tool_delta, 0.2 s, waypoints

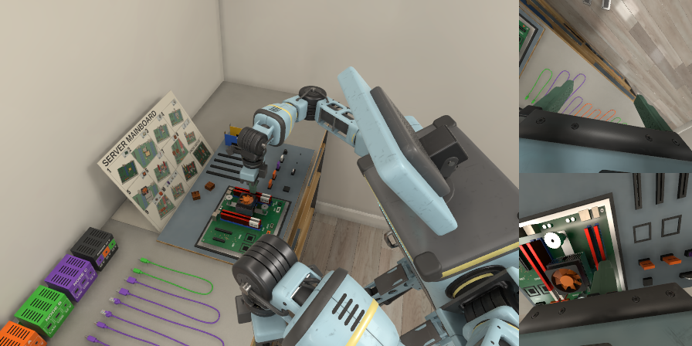R -18 877 838, 0 100 0, 33 0 95, 0. L 10 647 269, 0 100 0, 18 0 -98, 110. Base. Camera 947, 0 69 72, 100 0 0

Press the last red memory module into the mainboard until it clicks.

R507501487500500501540 L500500500 B500500500
